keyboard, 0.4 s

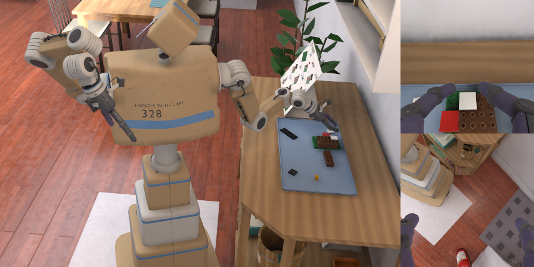R -219 772 1138, 39 92 7, 57 -18 -80, 126, tips 0 -74 146, 0 74 147. L 655 1171 1783, 80 60 -5, -7 0 -100, 30, tips 0 23 146, 0 -23 146. Base. Camera 2058, 1 57 82, 100 -2 0

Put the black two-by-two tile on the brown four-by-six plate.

R> a2 w1 L> a1 r1 B -38 -47 -3.4
